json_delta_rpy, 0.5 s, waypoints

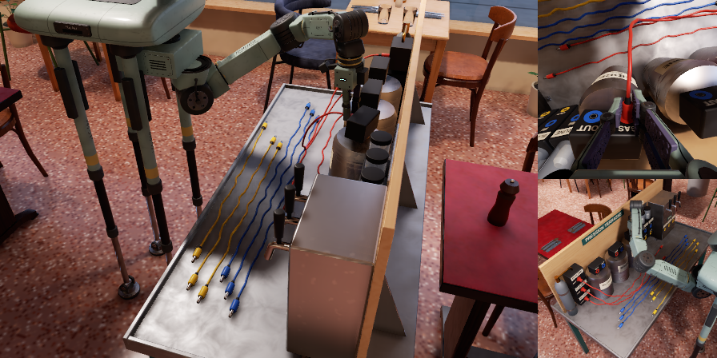R 742 -83 269, 8 3 -100, 22 98 5, 15. Base. Camera 877 -1231 922, -24 75 -62, 95 30 0

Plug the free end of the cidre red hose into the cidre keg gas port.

{"arm": {"position": {"x": -13.7, "y": -0.3, "z": -5.6}, "rotation": {"roll": 0.2, "pitch": -2.2, "yaw": -2.5}, "grip": 0.00}, "base": {"forward": -0.2, "left": 0.1, "turn_left": 0.0}}
